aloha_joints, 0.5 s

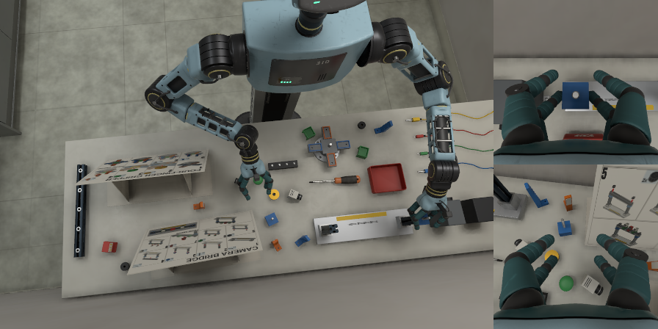R joints -8 48 -46 132 -14 -62 150, 383 -149 141, 70 11 -71, 15 -99 0, 59, tips 19 -38 131, 19 37 131, -19 38 131, -19 -37 131. L joints 3 50 -8 97 42 -53 103, 554 410 175, 64 0 -77, -1 -100 -1, 49, tips 18 33 131, 19 -32 131, -19 -26 131, -19 26 131. Torso joints 841. Base. Camera 563 -216 1315, -23 3 -97, 11 99 1
[0.054, 0.872, -0.132, 1.698, 0.725, -0.918, 1.791, 0.44, 0.018, 0.033, 0.131, 0.019, -0.032, 0.131, -0.019, -0.026, 0.131, -0.019, 0.026, 0.131, -0.145, 0.842, -0.803, 2.307, -0.245, -1.080, 2.623, 0.53, 0.019, -0.038, 0.131, 0.019, 0.037, 0.131, -0.019, 0.038, 0.131, -0.019, -0.037, 0.131, 0.841, 0.000, 0.000, 0.000]

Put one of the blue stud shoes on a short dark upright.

[0.054, 0.860, -0.141, 1.676, 0.717, -0.898, 1.781, 0.44, 0.018, 0.033, 0.131, 0.019, -0.033, 0.131, -0.019, -0.009, 0.126, -0.019, 0.008, 0.127, -0.143, 0.841, -0.803, 2.307, -0.241, -1.083, 2.621, 0.53, 0.019, -0.038, 0.131, 0.019, 0.038, 0.131, -0.019, 0.038, 0.131, -0.019, -0.038, 0.131, 0.841, 0.000, 0.000, 0.000]
